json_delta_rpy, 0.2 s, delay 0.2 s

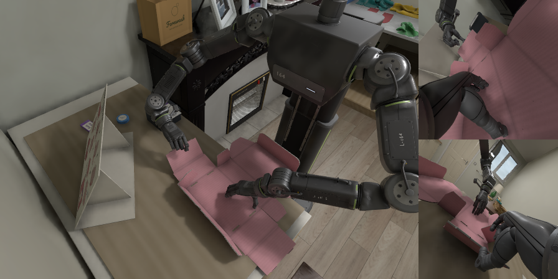R 458 -211 88, 3 40 -92, 8 91 40, 24, tips 15 14 90, 13 66 91, 5 37 62, -8 34 56, -18 33 50. L 416 65 22, 18 2 -98, -21 98 -2, 81, tips 13 10 102, 17 -86 105, 3 -90 106, -10 -90 103, -24 -88 86. Base. Camera 824 305 824, -48 -49 -73, -73 69 2

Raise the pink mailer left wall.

{"right": {"position": {"x": 1.4, "y": 29.7, "z": 15.7}, "rotation": {"roll": -0.4, "pitch": 0.1, "yaw": 0.0}, "grip": 0.29, "thumb": {"thumb_x": -0.3, "thumb_y": -0.2, "thumb_z": 1.2}}, "left": {"grip": 0.86, "middle": {"middle_x": 1.0, "middle_y": 0.5, "middle_z": -0.5}}}
